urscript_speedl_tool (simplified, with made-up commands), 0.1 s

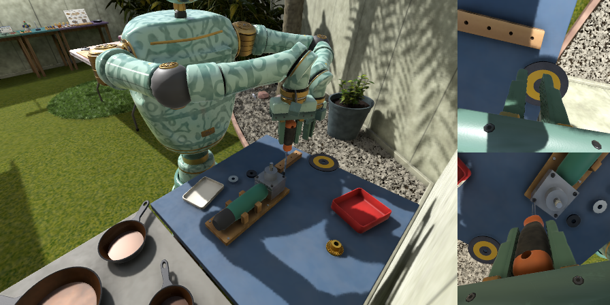R 152 371 569, 0 100 0, -100 0 -4, 31. L 268 471 746, 0 100 0, 74 1 68, 17. Base. Camera 585, -3 58 81, 100 5 0

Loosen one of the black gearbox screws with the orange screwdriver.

right: speedl(in_tool([0.001, 0.000, 0.004, -0.01, 0.01, 2.23]), a=5)
right: rq_move(255)
left: speedl(in_tool([0.000, 0.000, 0.000, 0.00, 0.00, 0.00]), a=5)
left: rq_move(217)
set_base([0.000, 0.000, 0.00])
